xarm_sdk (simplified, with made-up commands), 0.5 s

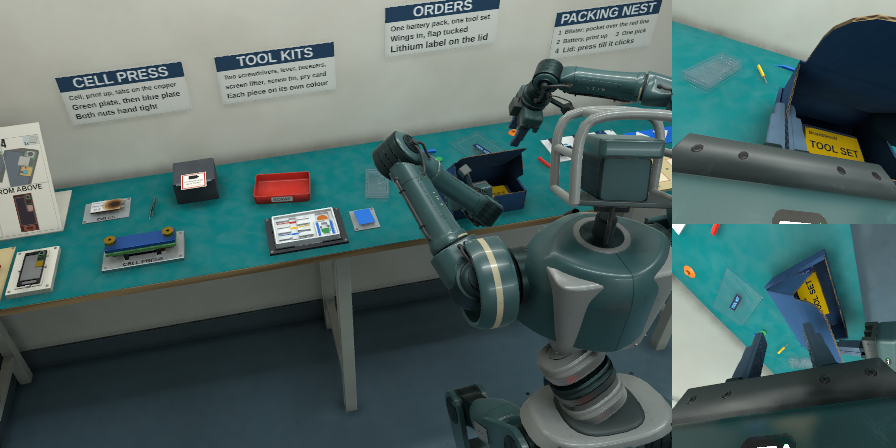R 540 -58 215, 33 12 -93, -92 27 -29, 48. L 520 101 95, 95 3 -31, 4 -100 3, 1. Base. Camera -745 609 1119, 75 -11 -65, -18 -98 -5
right.set_servo_cartesian([540.2, -57.8, 215.4, -162.5, 11.4, -102.8])
right.set_gripper_position(374)
left.set_servo_cartesian([520.2, 100.7, 94.8, 174.5, -71.8, 7.7])
left.set_gripper_position(11)
base.move(0.0, 0.0, 0.0)

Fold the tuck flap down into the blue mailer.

right.set_servo_cartesian([536.3, -24.0, 208.8, -169.4, -0.1, -90.8])
right.set_gripper_position(444)
left.set_servo_cartesian([520.4, 100.8, 94.8, 174.6, -72.0, 7.7])
left.set_gripper_position(20)
base.move(0.0, 0.1, 0.0)
